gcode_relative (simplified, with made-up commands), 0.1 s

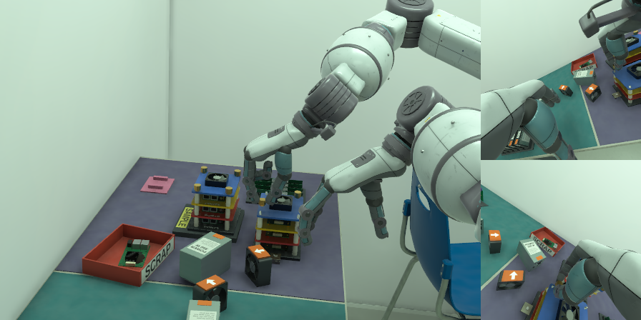R 744 -288 140, 4 -1 -100, 96 -27 4, 2, tips 21 42 153, 24 73 155, 8 55 79. L 641 -49 179, 0 0 -100, -100 0 0, 119, tips 22 14 152, 30 -130 154, 6 -130 154. Camera 1000 915 695, -15 -92 -36, -99 15 5

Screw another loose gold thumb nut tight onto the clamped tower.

T1 G91 G1 X0.7 Y0.6 Z-2.0 A0.0 B0.0 C0.0 S0.0
